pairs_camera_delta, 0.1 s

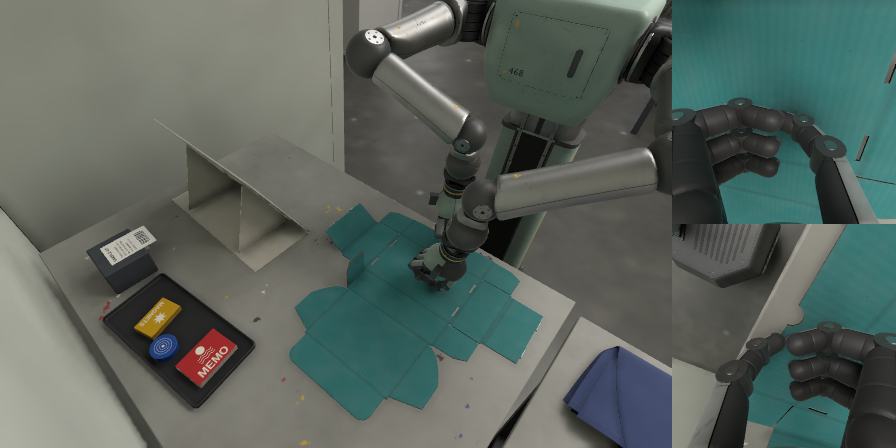R 295 21 1043, 3 69 72, -16 71 -68, 2, tips 0 -8 148, 23 11 108, 0 12 109, -23 11 108. L 235 142 930, -7 56 83, 72 60 -35, 0, tips 0 -1 143, 23 -11 108, 0 -11 108, -23 -11 108. Base. Camera 1583, -3 -70 -71

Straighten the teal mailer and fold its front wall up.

R: position x=-7 y=+5 z=-1 rotation rx=-0.4 ry=-0.5 rz=+0.5 grip=-2 thumb thumb_x=+0 thumb_y=+11 thumb_z=-4 index index_x=+0 index_y=+0 index_z=+0 middle middle_x=+0 middle_y=+1 middle_z=+1 ring ring_x=+0 ring_y=+0 ring_z=+0 | L: position x=+6 y=+9 z=+12 rotation rx=+0.1 ry=+1.2 rz=-1.0 grip=+20 thumb thumb_x=+0 thumb_y=+28 thumb_z=+10 index index_x=+0 index_y=+0 index_z=+0 middle middle_x=+0 middle_y=+0 middle_z=+0 ring ring_x=+0 ring_y=+0 ring_z=+0 | base forward=+0 left=+0 turn_left=+0.0
